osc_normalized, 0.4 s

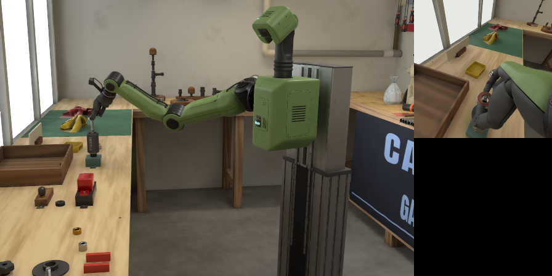R 569 -646 200, 44 -9 -89, -24 -97 -2, 16, tips 18 24 107, 17 66 108, 7 44 67, -10 42 59. Base. Camera 982 1304 565, -43 -87 -22, -90 44 1

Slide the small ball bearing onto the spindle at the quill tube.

[0.000, -0.004, -0.222, 0.002, 0.000, -0.043, 0.73, 0.000, 0.000, 0.000, 0.000, 0.000, 0.000, 0.000, 0.000, 0.000, 0.000, 0.000, 0.000, 0.000, 0.000, 0.000]
